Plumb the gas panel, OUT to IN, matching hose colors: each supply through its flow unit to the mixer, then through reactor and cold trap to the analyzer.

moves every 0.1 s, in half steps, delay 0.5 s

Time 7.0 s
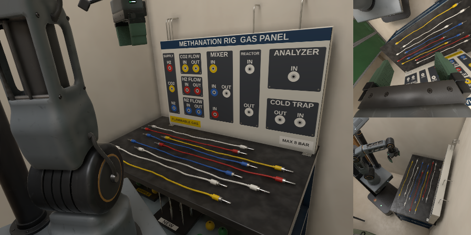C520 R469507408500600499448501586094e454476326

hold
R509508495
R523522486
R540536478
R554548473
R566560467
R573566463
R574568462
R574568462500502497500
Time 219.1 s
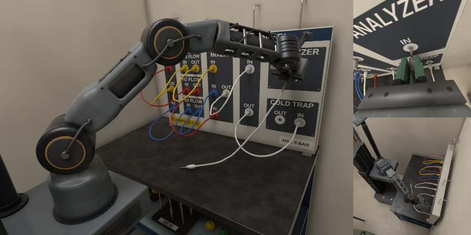C520 R595548444546552572577517438014e492507383

hold
R511500518
hold
hold
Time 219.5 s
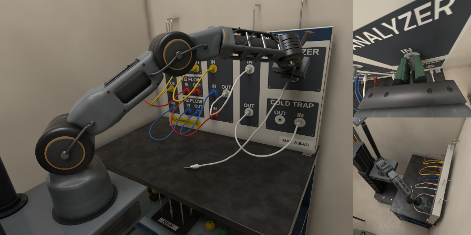C520 R599548449546553572577517438014e496514386

R505500510
R499500502
R497500500
R497500500
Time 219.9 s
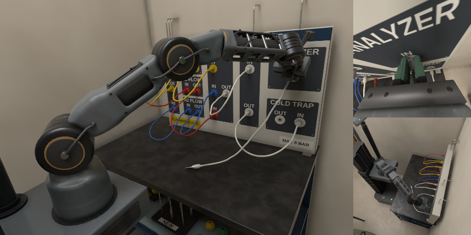C520 R599548450545554571577518438014e497516386

R498500499
hold
R497500500500500500518
hold
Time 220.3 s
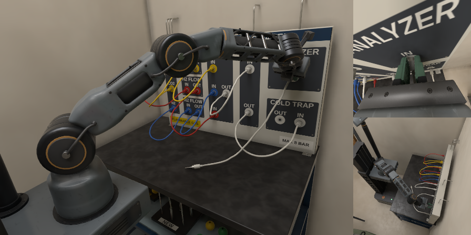C520 R599548450546552571576517438014e496514386

hold
hold
hold
hold
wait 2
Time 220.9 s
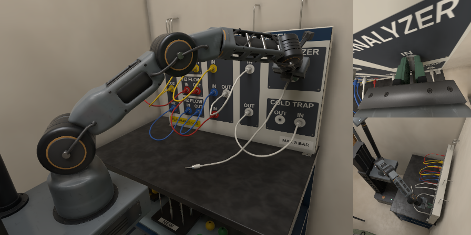C520 R599548450547552571576517438014e496513386

R500498497
R492486485
R481474473500496500500
R466468460497488500500
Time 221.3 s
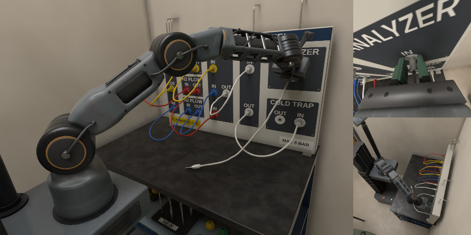C520 R599548449547552572576517438028e496513386

R456472451496480499500
R449482452494472498500
R446496461493466496500
R447510467493464496500
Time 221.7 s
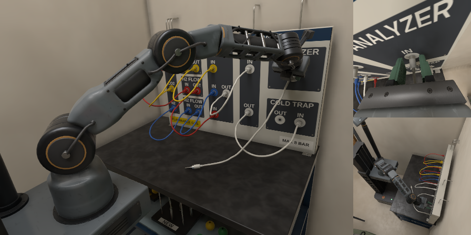C520 R598546447546552572577517438032e495511385

R445520468494462495500
R443532471495462496500
R440542474494462498500
R439550476494462498500
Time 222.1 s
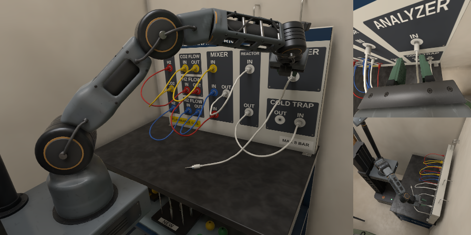C520 R588541437535554577586514451032e489502379

R437556474495464496500
R436560473498464496500
R435562475498462496500
R436562473497462495500
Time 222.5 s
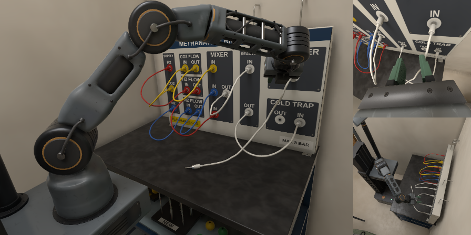C520 R575546431514556581597509476032e487499374

R438562470497462495500
R440562469498464493500
R441562470498464493500
R443560471500464494500
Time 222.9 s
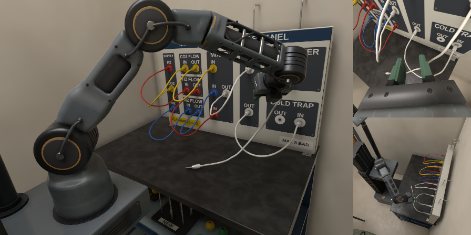C520 R561558425494558581600506504032e486498372

R443558477500464494500
R444558485498464496500
R443556493497462497500
R444558504497462497500
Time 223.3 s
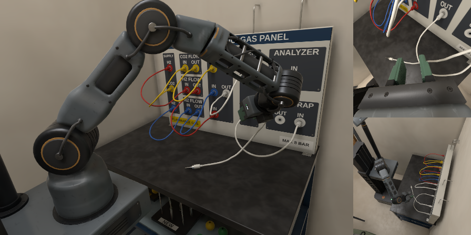C520 R548572418475560576595501531032e487498371

R446558514497464497500
R448560521497464500500
R452560527497464500500
R458556533496468499500
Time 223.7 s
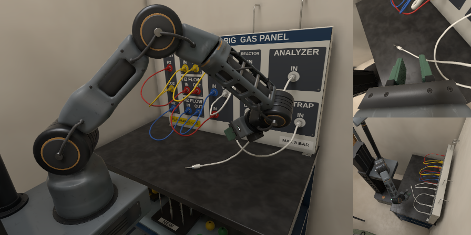C520 R535584414457561566583497556032e490501371

R464552535494472498500
R474542530496478499500
R485530524498484499500
R494514513498492499500
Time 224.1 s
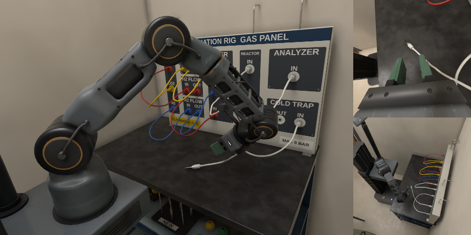C520 R523598417441563550563498577032e493506377

R499504504
R500500500
hold
R496500502
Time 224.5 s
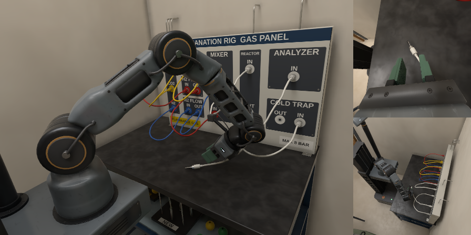C520 R516608424433565536547500588032e495512386

R475510510
R455522521500500497500
R453534523
R464540517
R480538511
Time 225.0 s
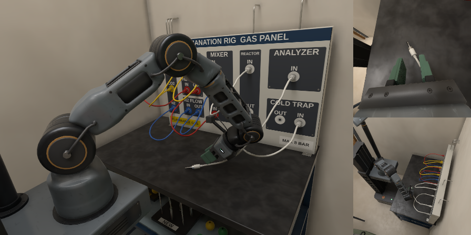C520 R515609425432565534545500589032e496514388

R490530505
R496518502
hold
hold
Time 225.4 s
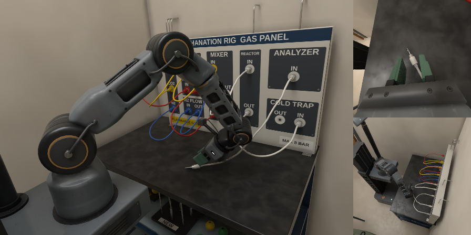C520 R507614429433566534545500589032e494513391

hold
R501500498500500500468
hold
hold
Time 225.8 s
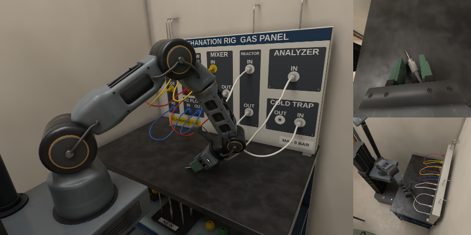C520 R504620430433566534545500589032e495517393

hold
hold
hold
hold
hold
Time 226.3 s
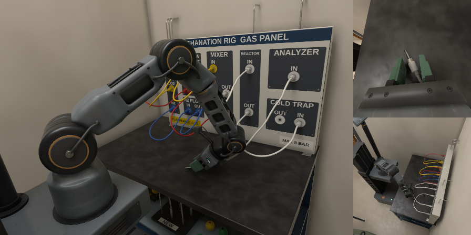C520 R505620430433566534545500589028e495517393

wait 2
R500478500500502500500
R501456498501504498500
R507444495504514495500
R512442492505526494500
R518444489507532492500
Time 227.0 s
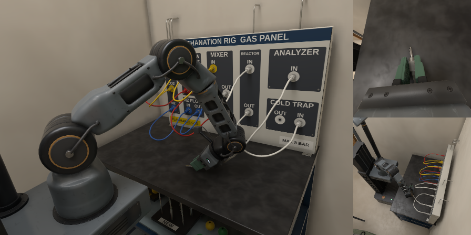C520 R505620430433566534545500589014e495517393

R523448489508532491500
R527452487509534492500
R529456485509534492500
R529460485508534491500
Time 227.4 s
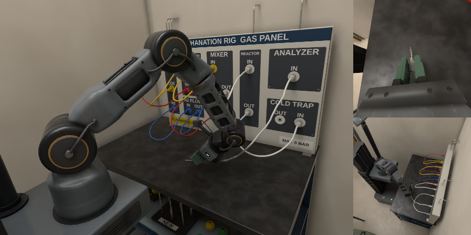C520 R505613430436567538550498587014e492510390

R530464487507534492500
R532468485507536495500
R533472486508536497500
R538474490510536498500
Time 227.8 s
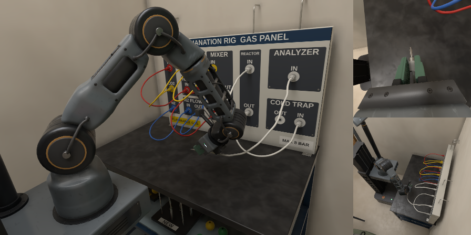C520 R510601427452567556569489571014e486499382

R543478493510536498500
R551480497510534498500
R558480500510534498500
R566478507510536498500
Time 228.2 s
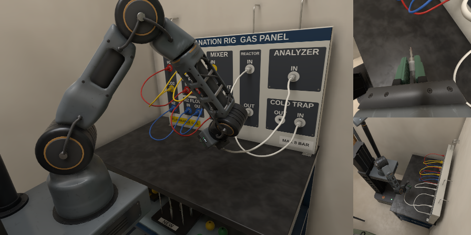C520 R517593424473566570585482549014e480493376

R572480509510536498500
R578484515508536497500
R582490521508536497500
R581498526508536497500
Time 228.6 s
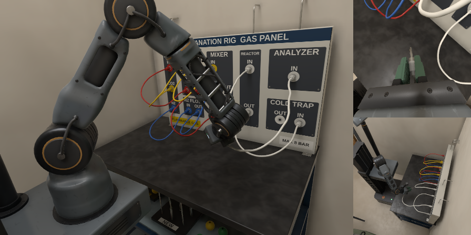C520 R526588422495561579595478523014e478491373

R580504530507536498500
R580510533506536500500
R579516534506536502500
R578524536505536504500
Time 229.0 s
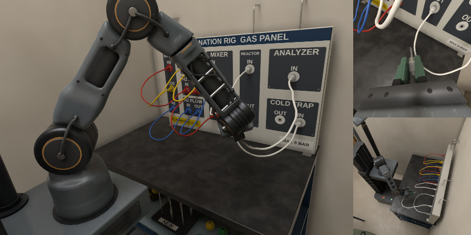C520 R542584425518555582597476495014e479492373

R575528539503536505500
R568526544503532505500
R560524544503526505500
R544516538503516503500
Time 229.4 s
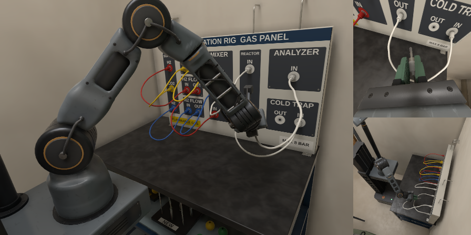C520 R560584431540551576592476468014e484497378

R529506531502508501500
R514500517
hold
hold
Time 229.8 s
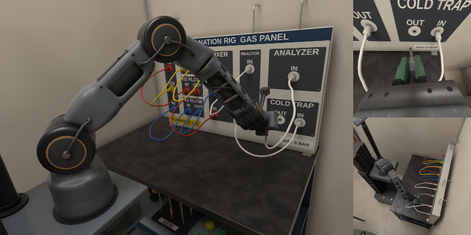C520 R577590439557550565581481445014e491506385

hold
R506500511499500502500
R514500520496500502500
R517502523
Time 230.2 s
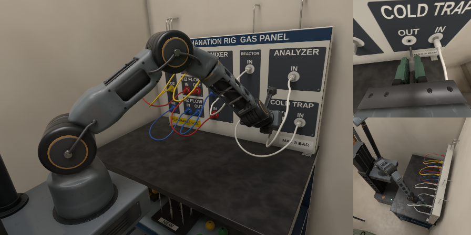C520 R584592446561551561576483438014e494512389

R516500522
R517498523
R519498527
R522500530
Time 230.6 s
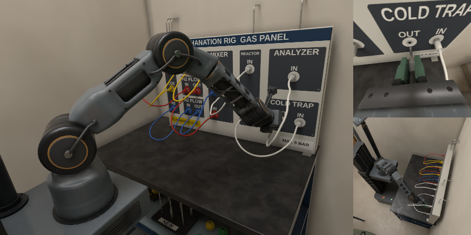C520 R585592447561551561577483438014e494513390

R525498532
R522500530503500500500
R517500526
R513500519
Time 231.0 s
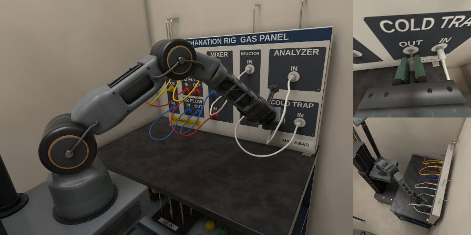C520 R589592452561553560576482438015e495517392

hold
hold
R503500508
R497500500
